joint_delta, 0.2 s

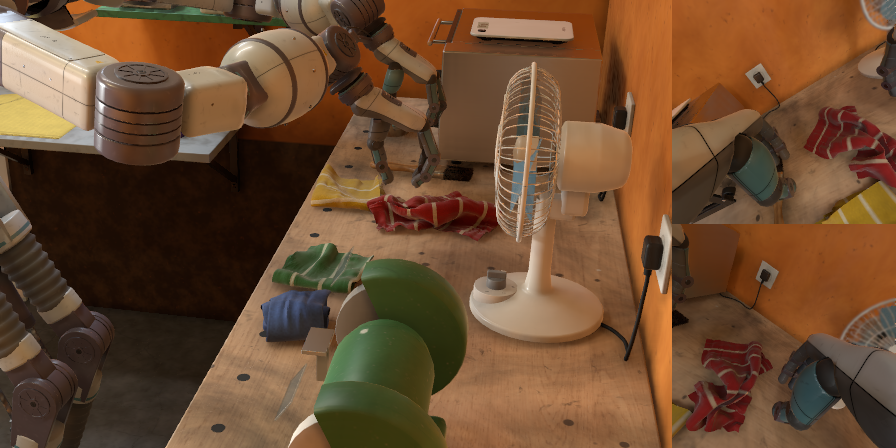R joints 104 33 -88 104 42 -74 74, 784 -10 983, 7 1 -100, 100 5 7, 32, tips 21 32 153, 30 84 154, 6 84 154. L joints 88 54 -65 108 48 -75 56, 770 243 996, 0 -2 -100, -100 -5 0, 33, tips 21 -32 153, 30 -84 154, 6 -85 155. Torso joints 478. Base. Camera 956 -1598 1614, -16 89 -42, 98 18 1

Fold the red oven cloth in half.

R503516503487522504484499t500500500i500500500m500500500 L507464494468474475533501t500501500i500499500m500501500 B500500500
